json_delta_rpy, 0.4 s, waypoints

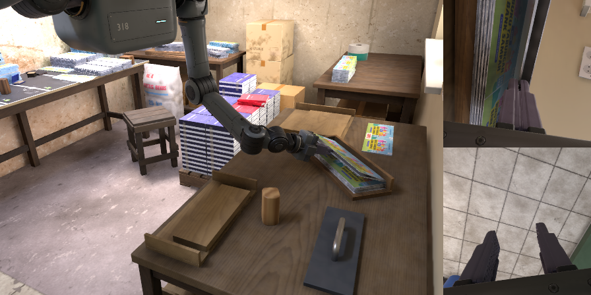R 3 -749 132, 0 -1 -100, 61 -79 1, 50. L 482 417 79, 58 74 -33, 21 26 94, 1. Base. Camera 856 -670 619, -55 72 -43, 80 60 -3

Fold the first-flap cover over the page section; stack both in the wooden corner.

{"right": {"position": {"x": -0.3, "y": 0.0, "z": 0.0}}, "left": {"position": {"x": -0.8, "y": -0.2, "z": -0.3}, "rotation": {"roll": -0.3, "pitch": 0.0, "yaw": 0.0}, "grip": 0.14}}
